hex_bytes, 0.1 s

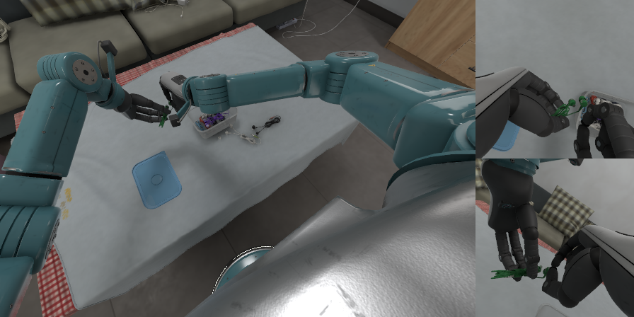R -197 393 379, -40 90 18, -55 -40 74, 0, tips 18 35 106, 19 56 108, 6 44 65. L -223 412 352, 77 60 22, 63 -76 -14, 12, tips 15 -31 124, 22 -60 125, 5 -56 125. Camera 566, 0 90 44, 100 0 0

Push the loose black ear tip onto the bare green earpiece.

806803805800800800FFF800800800800800800800800800800800800800800800FFF800800800800800800800800800
